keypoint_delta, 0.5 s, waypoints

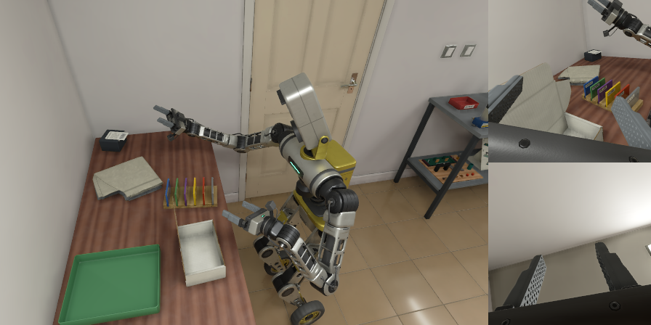R -339 705 1151, -59 -67 -46, 37 28 -88, 62. L 0 829 737, -80 7 59, 57 39 72, 110. Base. Camera 1159, 2 64 77, 100 -3 0

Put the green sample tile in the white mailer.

R496503465554481445516534473 L500500500
